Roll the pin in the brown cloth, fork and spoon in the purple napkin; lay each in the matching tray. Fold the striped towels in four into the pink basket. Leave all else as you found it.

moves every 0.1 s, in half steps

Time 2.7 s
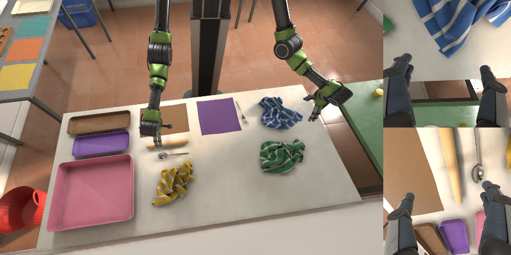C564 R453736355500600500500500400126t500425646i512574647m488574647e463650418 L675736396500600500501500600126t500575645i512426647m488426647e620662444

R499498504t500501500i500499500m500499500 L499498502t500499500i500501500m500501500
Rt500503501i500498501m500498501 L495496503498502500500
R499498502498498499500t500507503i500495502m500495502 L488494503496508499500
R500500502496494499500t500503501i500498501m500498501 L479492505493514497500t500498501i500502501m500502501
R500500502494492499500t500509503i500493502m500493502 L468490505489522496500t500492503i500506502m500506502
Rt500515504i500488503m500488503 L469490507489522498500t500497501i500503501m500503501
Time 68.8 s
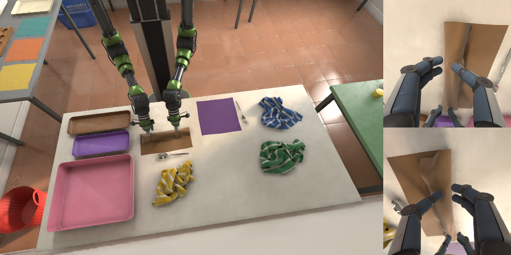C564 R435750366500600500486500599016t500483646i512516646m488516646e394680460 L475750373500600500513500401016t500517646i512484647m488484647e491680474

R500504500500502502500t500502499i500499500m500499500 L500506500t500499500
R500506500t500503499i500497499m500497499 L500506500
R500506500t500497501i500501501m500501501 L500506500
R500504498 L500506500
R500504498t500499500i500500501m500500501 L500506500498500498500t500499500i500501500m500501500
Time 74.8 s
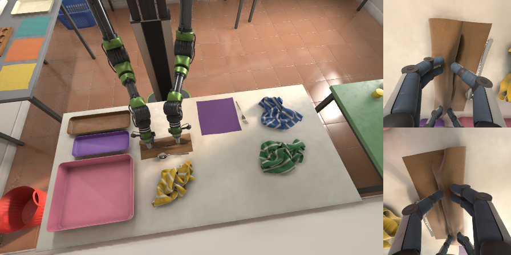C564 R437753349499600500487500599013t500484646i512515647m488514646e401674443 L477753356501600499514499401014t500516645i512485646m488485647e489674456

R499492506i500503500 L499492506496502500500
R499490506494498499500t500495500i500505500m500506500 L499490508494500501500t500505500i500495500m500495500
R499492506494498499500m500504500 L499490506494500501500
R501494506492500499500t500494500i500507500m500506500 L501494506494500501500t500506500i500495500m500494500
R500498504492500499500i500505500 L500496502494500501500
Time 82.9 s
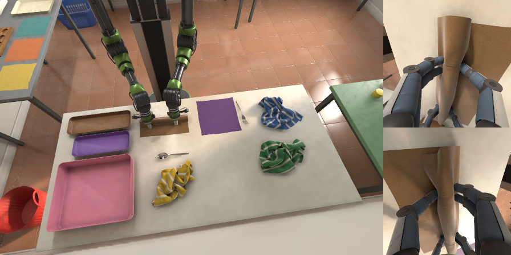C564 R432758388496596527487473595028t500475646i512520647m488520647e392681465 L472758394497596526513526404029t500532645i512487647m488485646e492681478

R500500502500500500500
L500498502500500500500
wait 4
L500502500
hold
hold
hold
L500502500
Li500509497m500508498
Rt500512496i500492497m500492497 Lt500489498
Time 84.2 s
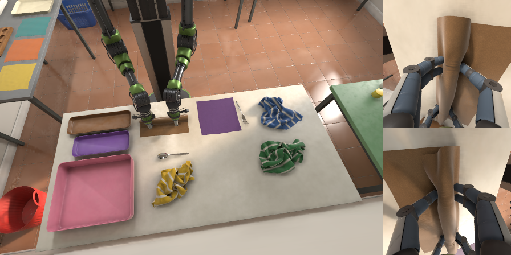C564 R432758388496596527487473595028t500475646i512520647m488520647e392681465 L472758394497596526513527404029t500532645i512486647m488485646e492680478

R500498502t500507498i500497498m500497498 Lm500507498
Rt500501499i500503499m500503499 L500500500t500490498i500506497m500505498
R500498502498500500500t500501500i500502500 Lt500492499i500498499m500499499
Rt500497500i500506500m500506500 Lt500495500i500490500m500491500
Rt500498500i500503500m500504500 L500500500498498500500t500494500i500490500
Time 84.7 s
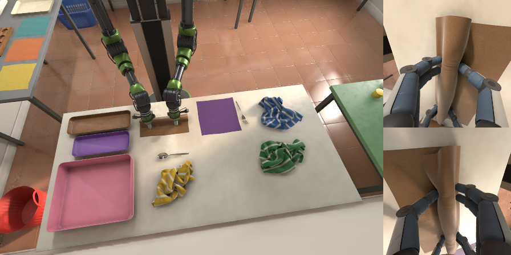C564 R432758388496596526487474596031t500475646i512523647m488523647e392681465 L472758394496596526513527404031t500530645i512482647m488481647e492681478

R498496502t500496500i500504500m500504500 Lt500498500i500488499m500489500
R498496502498500498500t500499500m500501500 L500498502t500499500i500494500m500495500
Rt500498500i500502500m500502500 L500496502498500500500t500502500i500496500m500496500
R500496502i500501500m500501500 Lt500501500i500499500m500499500
R500494502496500500500 L500494500496500500500t500501500
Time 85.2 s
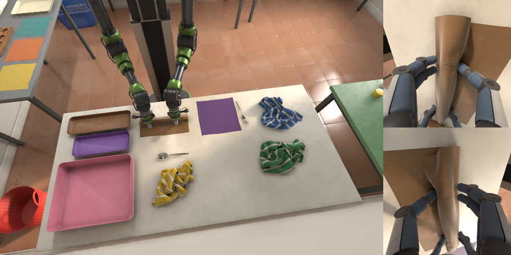C564 R432757388497597525487475596038t500471646i512527647m488527647e392681466 L472758394496597525513525404038t500528645i512473647m488473647e492681479

R500488502492500499500t500501500i500499500m500499500 L500488500492500499500t500499500i500501500m500501500
R500482502486500499500t500504499i500498499m500497499 L498480502486500497500t500497500i500502500m500502500
R500474504480500498500t500501500i500499500m500499500 L498474504482500498500t500499500i500501500m500501500
R500472504480500498500t500502500i500498500m500498500 L498472504480500496500t500498500i500501500m500502500
R498476504480500498500i500500501m500500501 L500476504480500498500m500501500
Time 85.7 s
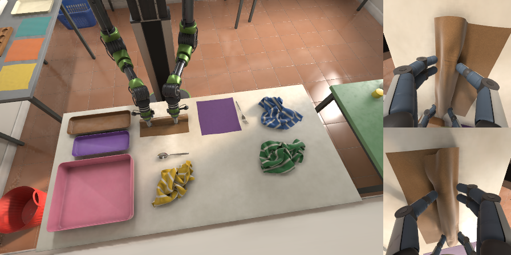C564 R432753388498599514487486598035t500473645i512526646m488525647e389681471 L472753393498599514514514402035t500526645i512474647m488474647e493681484

R500482502484500498500i500499500m500499500 L500482504484500498500t500498500i500501500
R498488504488500497500t500505499i500496499m500496499 L500490504488500499500t500499500m500501500
R500492504490500497500t500504500i500495500m500495500 L500492502490500499500t500497500i500505500m500505500
R499494506492500499500t500503500i500498500m500498500 L498494504492500499500t500499500i500501500m500501500
R501496506492500499500t500500501 L499496506492500499500t500496499i500503499m500503499
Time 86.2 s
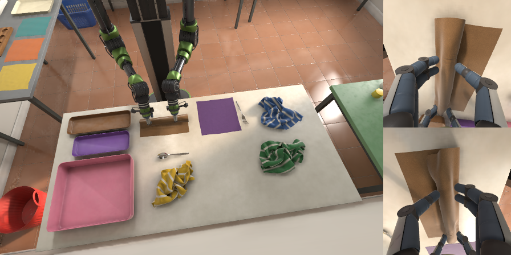C564 R432751388500600505487495599027t500478645i512522646m488522647e386682476 L472751394499600506514506401030t500523645i512477646m488477647e494682490

R499496508492500499500t500501500i500499500m500499500 L499496506492500499500t500496500i500504500m500504500
R499496508t500504499i500497499m500496499 L499496506492500499500t500496500
R499496508494500499500t500505500i500495500m500495500 L499496508494500499500t500495501i500505501m500505501
R499496508t500505500i500490500m500495500 L499498508496500498500i500504500m500505500
R499498508496500500500t500504501i500495501m500496501 L499498508t500496500i500505500m500505500
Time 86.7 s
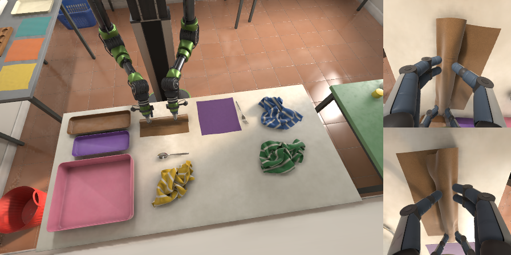C564 R432751390500600501487499599017t500482645i512516647m488518646e385682479 L472751395500600501514501401018t500517646i512482647m488483647e495682493

R499498508t500505500i500496500m500496500 Lt500495500i500505500m500506500
R499500506t500505500i500495500m500495500 L501498506498500500500t500495500i500505500m500505500
R499500506t500502500i500498500m500497500 Li500505500m500504500
Rt500503499i500497499m500497499 Lt500497499i500503499m500503499
Rt500501500i500499500m500499500 Lt500499500i500501500m500501500
